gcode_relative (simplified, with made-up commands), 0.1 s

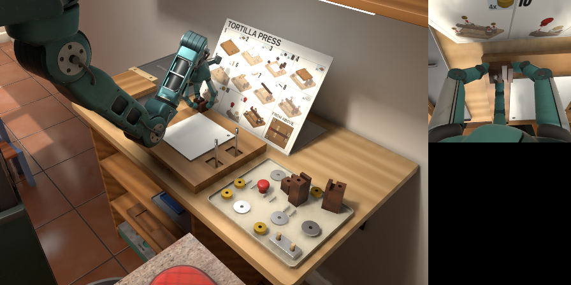R 532 194 60, 6 -2 -100, -45 -89 -1, 34, tips 0 -28 154, 28 16 154, -14 8 150. Base. Camera -38 -720 723, 45 65 -61, 82 -57 -1

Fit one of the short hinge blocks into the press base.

G91 G1 X-1.2 Y0.9 Z-0.3 A0.5 B0.7 C0.0 S19.0
M100 (thumb) 0.0 1.1 -0.5
M100 (middle) 1.2 -0.1 -0.7
